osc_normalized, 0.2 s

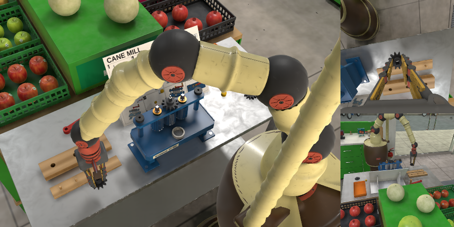R 420 454 99, 0 1 -100, 17 98 1, 26. Base. Camera -171 591 1233, 48 -36 -80, -56 -83 3

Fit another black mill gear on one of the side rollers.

[0.040, -0.174, 0.220, -0.007, 0.001, 0.025, 1.00, 0.000, 0.000, 0.000]
